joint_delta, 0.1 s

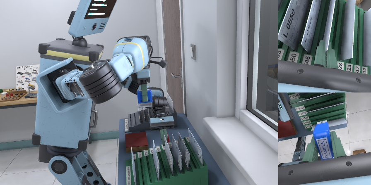R joints 125 65 -86 131 112 -100 -111, 321 -270 370, 1 2 -100, -1 -100 -2, 26. L joints 73 8 -85 87 -109 44 -17, 402 -177 114, 0 -72 -70, -100 0 0, 0. Torso joints 488. Base. Camera 260 -1280 681, 4 96 -27, 99 -6 -8

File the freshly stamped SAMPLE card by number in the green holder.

R500500500500500500500474 L498494495490497502499500
